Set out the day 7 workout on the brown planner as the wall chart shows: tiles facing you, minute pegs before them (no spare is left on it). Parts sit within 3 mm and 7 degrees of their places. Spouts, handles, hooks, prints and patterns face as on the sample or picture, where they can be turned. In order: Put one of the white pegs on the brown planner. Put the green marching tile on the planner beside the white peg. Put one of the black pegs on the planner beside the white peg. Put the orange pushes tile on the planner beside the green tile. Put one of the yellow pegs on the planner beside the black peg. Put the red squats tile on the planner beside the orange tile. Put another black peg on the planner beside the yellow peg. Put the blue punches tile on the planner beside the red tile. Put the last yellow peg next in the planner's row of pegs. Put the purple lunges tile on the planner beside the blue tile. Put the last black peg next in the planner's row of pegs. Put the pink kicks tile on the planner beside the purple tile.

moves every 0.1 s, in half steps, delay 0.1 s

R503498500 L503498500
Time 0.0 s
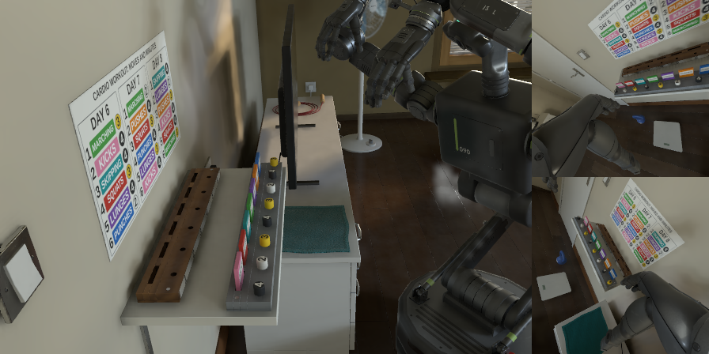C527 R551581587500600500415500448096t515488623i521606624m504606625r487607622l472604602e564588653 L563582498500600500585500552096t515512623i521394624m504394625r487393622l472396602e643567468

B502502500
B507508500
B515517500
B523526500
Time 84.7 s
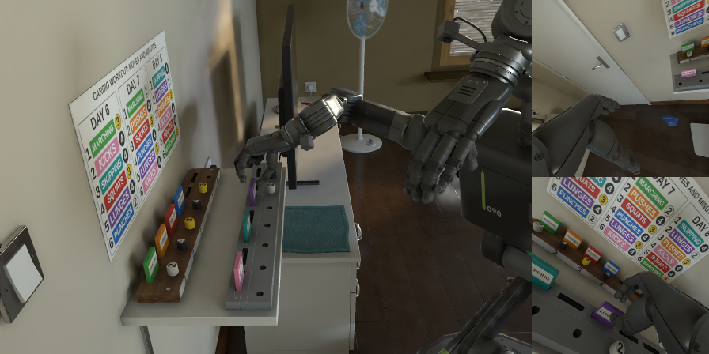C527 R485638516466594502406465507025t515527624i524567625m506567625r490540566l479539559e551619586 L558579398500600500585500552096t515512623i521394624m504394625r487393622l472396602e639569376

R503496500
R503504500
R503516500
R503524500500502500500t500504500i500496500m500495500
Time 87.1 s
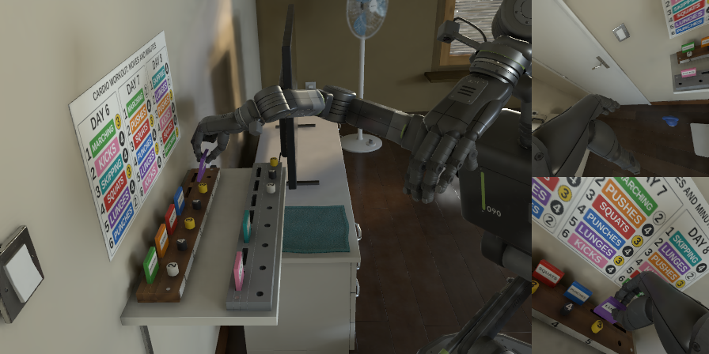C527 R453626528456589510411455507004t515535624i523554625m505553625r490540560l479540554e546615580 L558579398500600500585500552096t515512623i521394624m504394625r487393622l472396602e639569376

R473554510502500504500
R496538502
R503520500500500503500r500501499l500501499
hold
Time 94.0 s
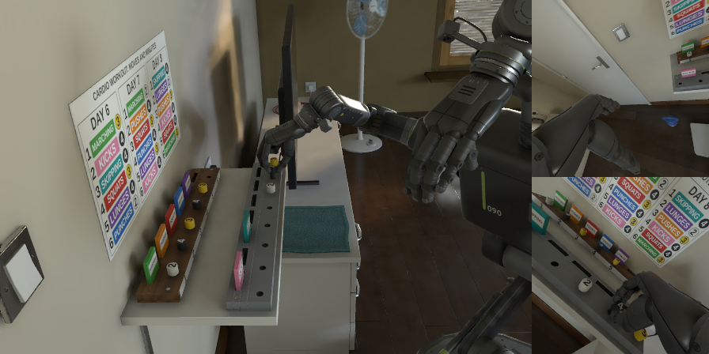C527 R498643544474596497404474490013t515532624i524559625m506561625r490540563l479540557e581639602 L558579398500600500585500552096t515512623i521394624m504394625r487393622l472396602e639569376

R482418502502500504500l500500498
R461428507503500511500m500490496r500500497l500500498
R434458511503500514500l500500498
R411486515503500514500r500501497l500501498
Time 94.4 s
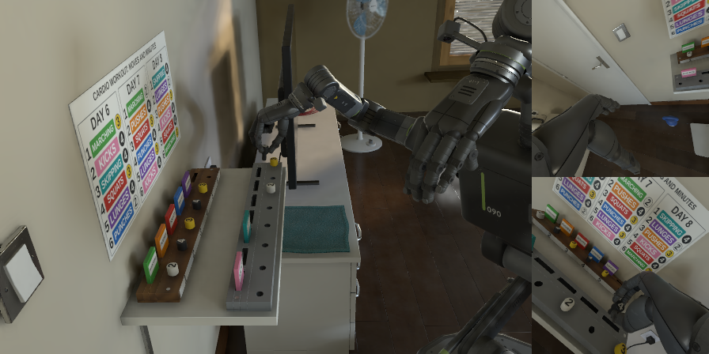C527 R492629545470595498405470489013t515531624i524558625m505561625r490540560l479540554e573634600 L558579398500600500585500552096t515512623i521394624m504394625r487393622l472396602e638570376

R397504518503500514500t501519494i498491497m500491497l500501498
R396508516503500514500t502521493i498490497m500490496r500501498l500501498
R397508518503500517500r500501498l500501498
R401512516503500517500i497490496
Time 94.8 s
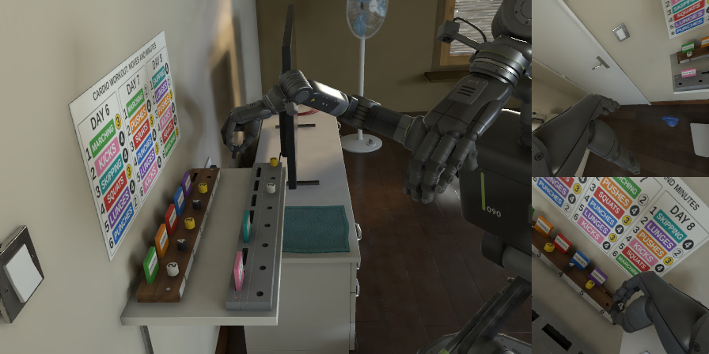C527 R471629549462592500408462489013t515532624i525558626m506561625r490541558l478541552e567630598 L558579398500600500585500552096t515512623i521394624m504394625r487393622l472396602e638570376

R418532513503500514500r500501499
R441556510
R469560506500500506500
R490548502r499501499
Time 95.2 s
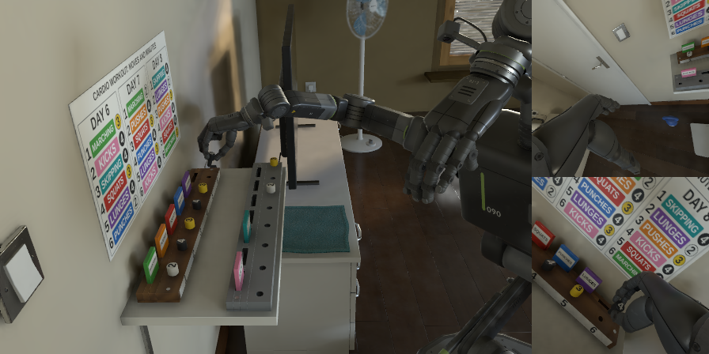C527 R456637552456590501411456488013t515532624i523558625m506561625r490542556l478542551e563627595 L558579398500600500585500552096t515512623i521394624m504394625r487393622l472396602e639570376

R503526500t501518494i499491497m500491496
Rt501515495i499493497m500493497
R503498500r500501500
hold
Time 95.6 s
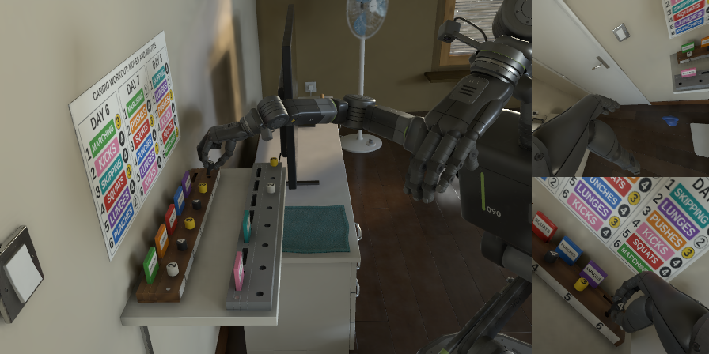C527 R455642552454589501412455488013t515531624i524558625m506561625r490543556l478542551e564628596 L558579398500600500585500552096t515512623i521394624m504394625r487393622l472396602e639570376

Ri498493498
hold
R503496500500498500500
R503502497503496500500
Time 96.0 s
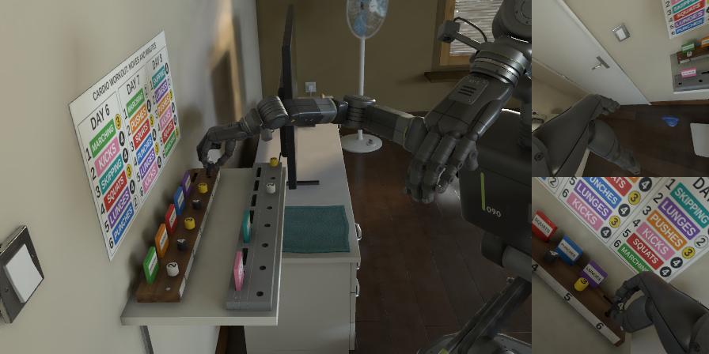C527 R455643552454589501412455488013t515531624i524559625m506561625r490543556l478542551e564628596 L558579398500600500585500552096t515512623i521394624m504394625r487393622l472396602e639570376

R503506497506494500500
R503510497506494500500
R504508498
R506504500
